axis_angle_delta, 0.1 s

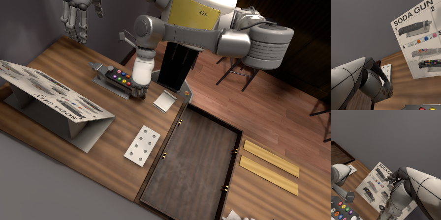R 514 -258 374, 0 0 -100, 100 0 0, 104, tips 9 -10 133, 25 112 135, 7 113 135, -11 113 131. L 552 -85 180, 1 0 -100, -95 -30 -1, 11, tips 15 -31 134, 17 -67 136, 7 -48 68, -11 -46 60. Base. Camera 882 40 766, -46 1 -89, -34 92 19

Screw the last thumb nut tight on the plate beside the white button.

right position: 0.0 0.0 0.0
left position: -5.0 -2.0 -0.3; rotation: 0.27 0.86 0.44 0.7; gripper: 0.0; thumb: 0.2 -1.9 -0.6; index: 0.3 1.8 -0.6; middle: 0.0 0.0 0.0; ring: 0.0 0.1 0.1
base: 0.0 0.0 0.0
